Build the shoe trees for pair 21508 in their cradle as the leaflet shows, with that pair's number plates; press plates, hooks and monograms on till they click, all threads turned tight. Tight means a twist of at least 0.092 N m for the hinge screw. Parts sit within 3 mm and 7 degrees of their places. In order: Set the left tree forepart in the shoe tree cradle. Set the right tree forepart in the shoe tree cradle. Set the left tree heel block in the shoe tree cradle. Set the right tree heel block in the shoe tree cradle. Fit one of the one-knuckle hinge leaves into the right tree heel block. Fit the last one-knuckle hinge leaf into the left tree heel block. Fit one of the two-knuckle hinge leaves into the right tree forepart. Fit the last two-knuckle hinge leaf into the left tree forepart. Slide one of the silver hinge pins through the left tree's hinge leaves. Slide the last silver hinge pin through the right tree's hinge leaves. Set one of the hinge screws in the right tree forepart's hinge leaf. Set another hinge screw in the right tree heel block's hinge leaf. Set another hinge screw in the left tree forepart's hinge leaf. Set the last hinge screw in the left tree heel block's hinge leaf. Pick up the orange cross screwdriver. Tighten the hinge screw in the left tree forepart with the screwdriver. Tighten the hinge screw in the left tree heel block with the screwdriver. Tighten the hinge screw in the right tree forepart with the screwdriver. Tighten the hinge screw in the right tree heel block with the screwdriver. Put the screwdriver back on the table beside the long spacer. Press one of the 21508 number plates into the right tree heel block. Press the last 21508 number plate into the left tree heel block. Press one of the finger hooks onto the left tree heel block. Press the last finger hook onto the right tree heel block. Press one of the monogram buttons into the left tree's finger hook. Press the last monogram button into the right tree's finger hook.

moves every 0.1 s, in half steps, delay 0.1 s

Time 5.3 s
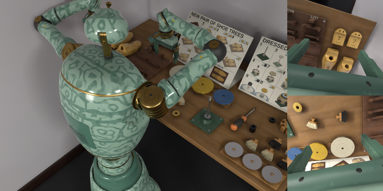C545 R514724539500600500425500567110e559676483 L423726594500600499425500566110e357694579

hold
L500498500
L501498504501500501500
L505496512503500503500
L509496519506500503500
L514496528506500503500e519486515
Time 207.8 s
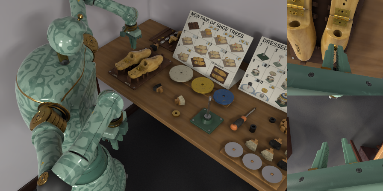C545 R464719406500600499533501594030e430681345 L466753601500600500429500571008e402669605

L465524470e480502493
L482538484e498516507
L495544494
L497530500
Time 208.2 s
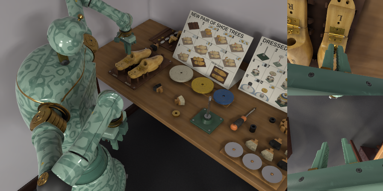C545 R464719406500600499533500594030e430681345 L460759595500600500429500571008e397668604

hold
hold
hold
hold
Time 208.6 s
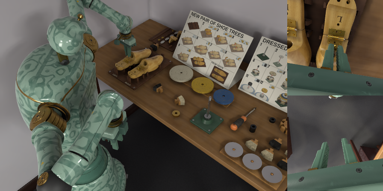C545 R464719406500600499533500594030e430681345 L460761595500600500429500571008e398670605

hold
L500502500
L501506499
L501510499
L499512499500498500500
L499512499
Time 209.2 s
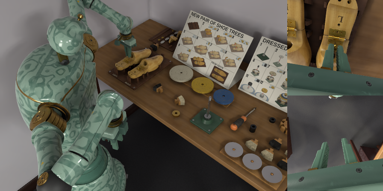C545 R464719406500600499533500594030e430681345 L460763595500600500429500571008e399670605

L499510499
L500510500
L500510500
L500510500
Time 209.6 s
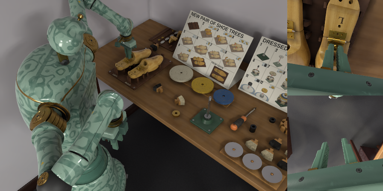C545 R464719406500600499533500594030e430681345 L460765595500600500429500570008e400671606

hold
L500500500
hold
hold
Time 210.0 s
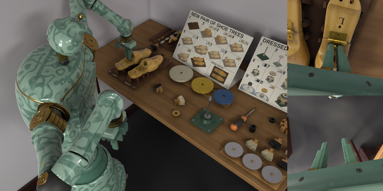C545 R464719406500600499533500594030e430681345 L460766595500600500429500570008e401672606

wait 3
L500500500500500500510
L500500500501500501507
hold
L500482500500500500500
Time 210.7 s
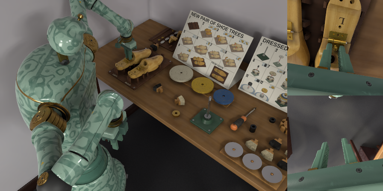C545 R464719406500600499533500594030e430681345 L460766595499600500429499570015e401672606

L500454500
L505444509
L516454521
L532472541501500499500
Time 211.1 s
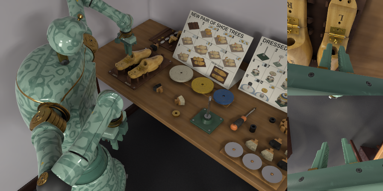C545 R464719406500600499533500594030e430681345 L461758596500600500429500570015e399668604

L548490562503500497500e525522515
L560504578503500497500e536536524
L567514585504500496500e548542526
L568522587504498496500e553546525
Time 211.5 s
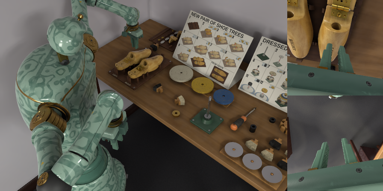C545 R464719406500600499533500594030e430681345 L471756609501600501429500570015e404672607

L568528587506498495500e556554522
L567534588
L565536587506500495500
L568536587506500495500
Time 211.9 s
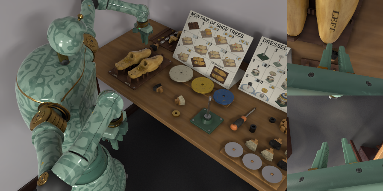C545 R464719406500600499533500594030e430681345 L486762628503600504428500570015e415683612

L567536588507500496503
L561536582507500496500
L556532573506498495500
L537522550
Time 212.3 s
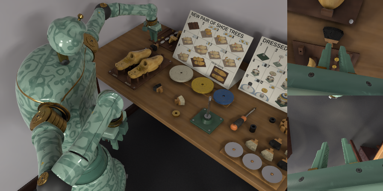C545 R464719406500600499533500594030e430681345 L499770645506600506428500570018e430698613

L519510524
L505502506504500499500
L500498500
hold
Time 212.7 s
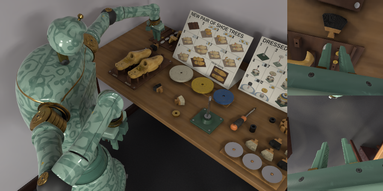C545 R464719406500600499533500594030e430681345 L503772650507599508428500569018e437705611

hold
B502503500
B506511500
B512521500
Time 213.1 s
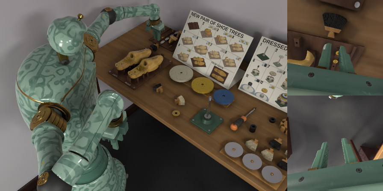C545 R465719407500600500533500594030e431681345 L504771650508599509428500569018e437705612

B518529500
B523536500
B526542500
B526544500
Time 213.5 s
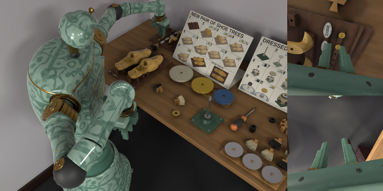C545 R475719419500600499533500594030e439681356 L513772663508599509428499569018e445705622

B526543500
B524538500
B519531500
B514522500
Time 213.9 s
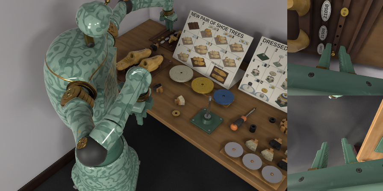C545 R487719435500600499533501594030e452681372 L526772679507599508428500569018e458705638

B508513500
hold
hold
hold
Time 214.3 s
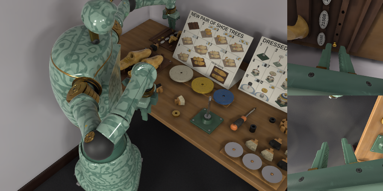C545 R491719439500600499533501594030e456681378 L529772683507599508428500569018e463705644

hold
L501502501
L503512503
L505522506
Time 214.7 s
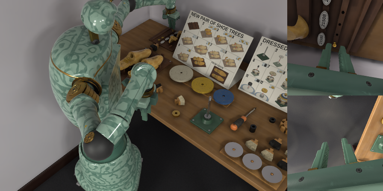C545 R490719439500600499533501594030e456681378 L529772683507599508428500569018e463705644

L505530506
L504528504
L501518501
hold
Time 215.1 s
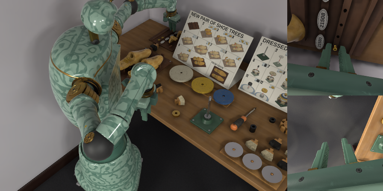C545 R490719439500600499533501594030e456681378 L531778684507599508428500570018e465709643

hold
L499498499499500499482
hold
hold
hold
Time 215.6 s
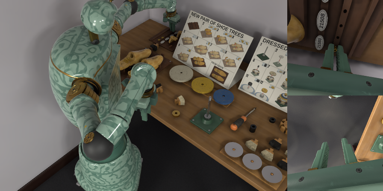C545 R490719439500600499533500594030e456681378 L530778684508599508428500570008e465709643

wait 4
L501498501
hold
hold
hold
L499486501
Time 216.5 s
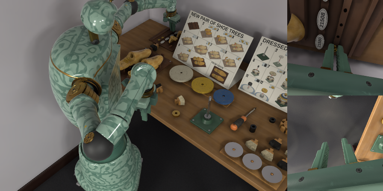C545 R490719439500600499533500594030e456681378 L531778684508599508428500569008e466709643

L499472501
L499466499
L499472499
L500484500
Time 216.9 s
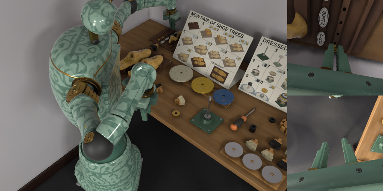C545 R490719439500600499533501594030e456681378 L531774684508599508428500569008e465707643

L500494500
hold
hold
hold
B498496500
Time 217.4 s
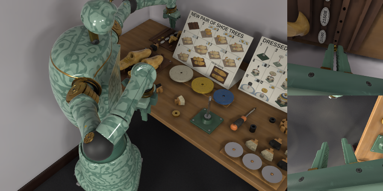C545 R490719439500600499533501594030e456681378 L531772684508599508428500570008e464707643

B494488500
B490478500
B487470500
L497494497503500500500 B483464500
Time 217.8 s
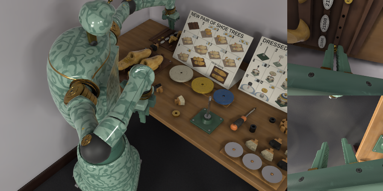C545 R488719435500600499533501594030e453681373 L528772680508599507428500570008e462707639

B481459500
B479455500
L499498499 B478453499
B478453499
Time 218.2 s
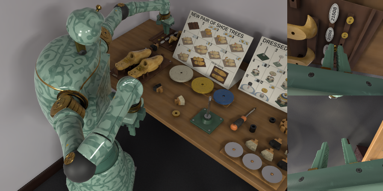C545 R478719419500600499533501594030e444681357 L518772664508599509428500569008e452706623

B480455500
B482460500
B484466500
B487473500
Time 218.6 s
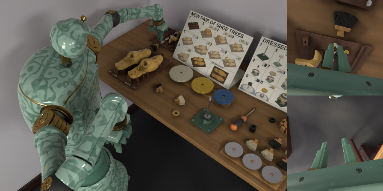C545 R467719401500600500533500594030e433681340 L507771646508599509428500570008e441706606

B491481500
B496490500
hold
hold
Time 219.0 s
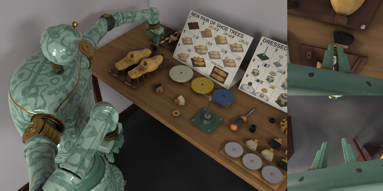C545 R462719393501600500533500594030e428681332 L502771638508599509428500570008e436706598

hold
hold
hold
hold
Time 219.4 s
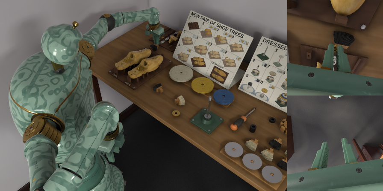C545 R462719393500600499533500594030e428681332 L502771638508599509428500570008e436707598

hold
hold
hold
L488486487
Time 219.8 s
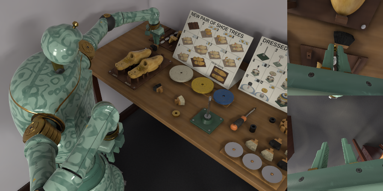C545 R462719393500600499533500594030e428681332 L502772638508599509428500570008e436707598

L472472472
L451456452
L438448438
L430448429
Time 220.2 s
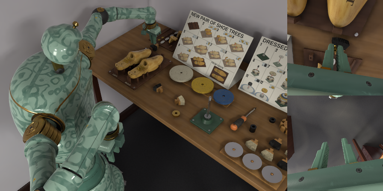C545 R462719393500600499533501594030e428681332 L496765631508599510428499570008e428698600

L428450427496500501500
L427454426e429430484
L427460426496500504500
L426472424
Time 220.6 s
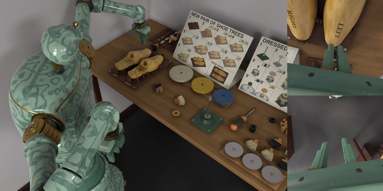C545 R462719393500600499533501594030e428681332 L481756616508599509428500569008e411680598

L424482423
L427492423
L428504427e445470472
L436524436497500503500e457486480
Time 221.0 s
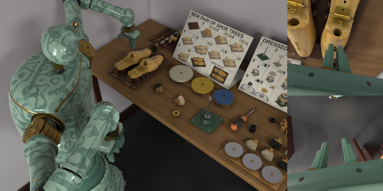C545 R462719393500600499533501594030e428681332 L465753600507599508428499569008e398668592

L446538446e472496487
L464538463
L480528478
L492514491
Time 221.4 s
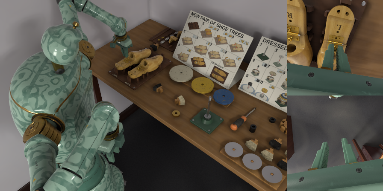C545 R462719393500600499533501594030e428681332 L456760590506600507428499569008e391667589

L497504497
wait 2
L499502501
L497506500500498500500
L499510499
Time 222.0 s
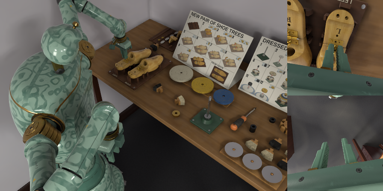C545 R462719393500600499533500594030e428681332 L455761590506600507428500569008e392667589

L499512499501498501500
L497512500
L496510498
L499510499
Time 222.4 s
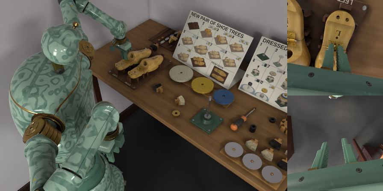C545 R462719393500600499533500594030e428681332 L455763589505600507427499568008e393667590

L499510499
L500512500
L500510500
L497506500500498500500
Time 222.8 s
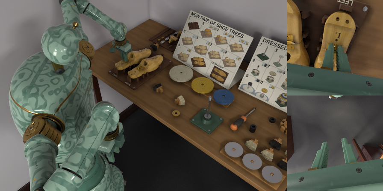C545 R462719393500600499533500594030e428681332 L455766589505600507427499568008e394668591

hold
hold
L500500500500500500500
hold
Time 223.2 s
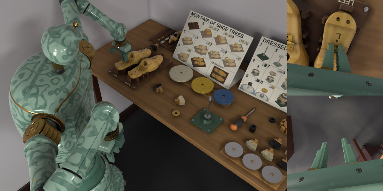C545 R462719393500600499533500594030e428681332 L454766589505600508426499568008e394668591

hold
hold
hold
L499500501500500500510
L499500501500500500507
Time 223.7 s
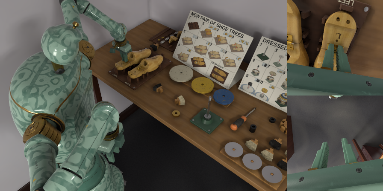C545 R462719393500600499533500594030e428681332 L455766589506600508426499568008e394668591

hold
hold
L500488500
L500468500
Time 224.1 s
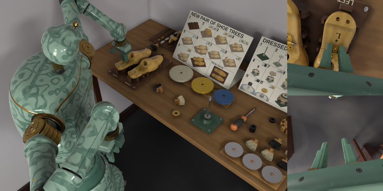C545 R462719393500600499533500594030e428681332 L454766589506600508426499568015e394668591

L499446499500500500503
L499430499
L500430500e476474476
L500442500e480482481
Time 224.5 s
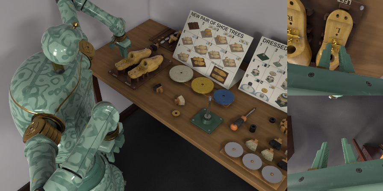C545 R462719393500600499533501594030e428681332 L454756589506600508426499567018e390663587

L500462500
hold
L500496500499500501503
hold
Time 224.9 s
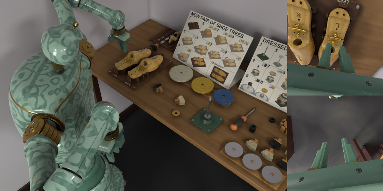C545 R462719393500600499533501594030e428681332 L454748589506600508426499568018e387660584

hold
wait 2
L499502499
L503506492497502500500e501512507
L509514481493504501500e506528519
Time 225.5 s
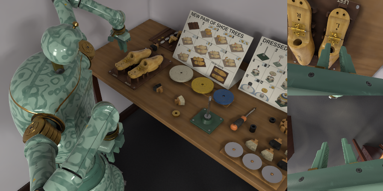C545 R462719393500600499533500594030e428681332 L454748589505600507426499568021e388660584

L517522465487508504500e514544530
L526528452483512505500e524560541
L534530436480516505500e535576547
L542526424478522506500e552586548
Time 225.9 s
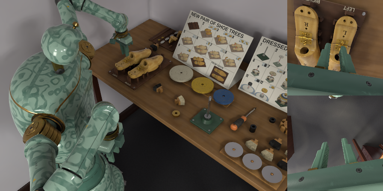C545 R462719393500600499533500594030e428681332 L458752582503600498430503571021e390669590

L549520415481528506500e569590546
L555512409484534506500e586590538
L560500408490540504500e599586529
L559488411496542501500e613570514
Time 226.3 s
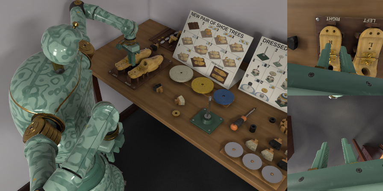C545 R462719393500600499533500594030e428681332 L468757565497599485445511583021e404687599

L558478415501544499500e619552503
L555472420506544495500
L551464429510542491500
L545464440513536491500e599512478
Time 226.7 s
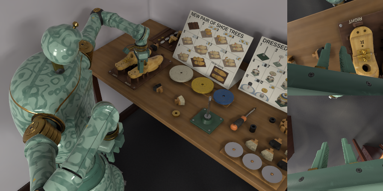C545 R462719393500600499533501594030e428681332 L481753547493599487474510596021e429700600

L539464451513530491500e585496474
L530468465510524491500e559490479
L520476474507516493500
L511486485504508496500
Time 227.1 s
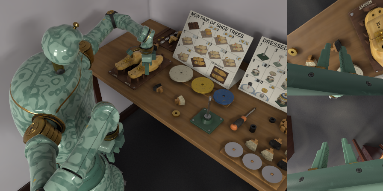C545 R462719393500600499533501594030e428681332 L489746537498600497498502600021e446700594

L503494494503504497500
hold
hold
hold
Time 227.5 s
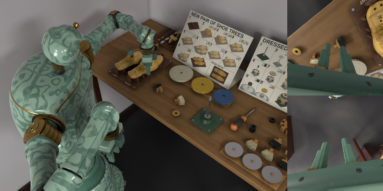C545 R462719393500600499533501594030e428681332 L491744535500600500502500600021e450700593

B501500502
B504498509
B507497518
B511496528
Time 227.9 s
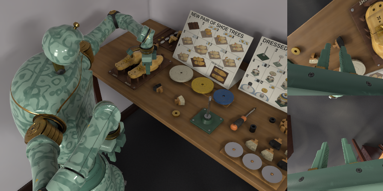C545 R464719394500600499532500595030e430681332 L490744536500600500500500600021e449700593

B515494536
B519493544
B522492551
B524491558
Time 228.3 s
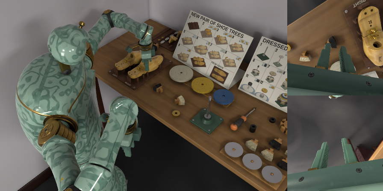C545 R478719399501600499521500598030e449681334 L488744544500600500489500599021e441700596

B526490564
B528490568
B530489571
B531489573
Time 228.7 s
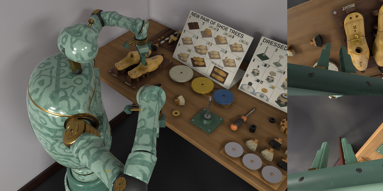C545 R500719412501600500502500600030e482681342 L482744556500600500470500595021e427700598

B530489572
B530489572
B530490570
B529490568
